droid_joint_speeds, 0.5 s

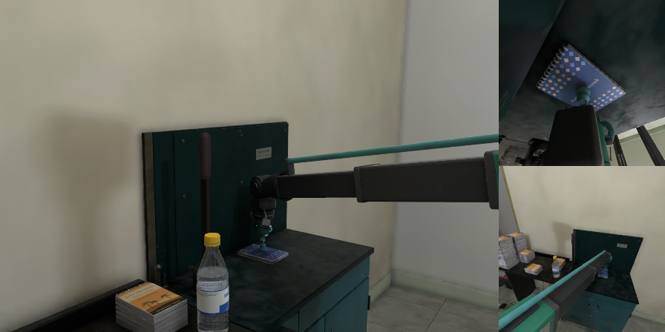R joints -19 79 264 264 0 -79 19, 984 322 18, 0 0 -100, 0 -100 0, 0. Torso joints 590. Camera -194 727 475, 94 -29 -16, -29 -96 0

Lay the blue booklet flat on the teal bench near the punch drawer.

[0.00, -0.01, 0.001, 0.000, 0.00, 0.01, 0.00, 1.00, 0.000]
